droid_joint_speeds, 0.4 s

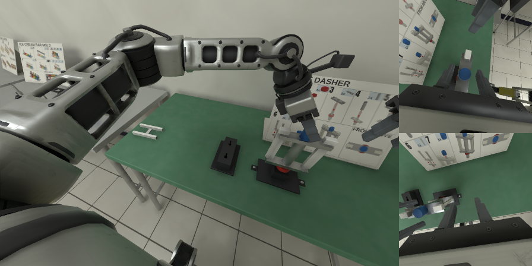R joints 133 53 -123 106 -76 76 44, 472 -261 245, 26 1 -96, 3 -100 -1, 42. L joints 100 13 -93 81 -65 53 -25, 468 -128 229, 2 -65 -76, -100 -2 -1, 51. Torso joints 378. Base. Head 24 43. Camera 116 33 456, 67 29 -68, 40 -92 0

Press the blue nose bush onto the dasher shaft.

[0.00, 0.00, 0.00, 0.00, 0.00, 0.00, 0.00, 0.62, 0.18, 0.10, 0.11, 0.12, 0.08, 0.15, 0.11, 0.54, 0.000, 0.000, 0.000, 0.000, 0.00, 0.00]
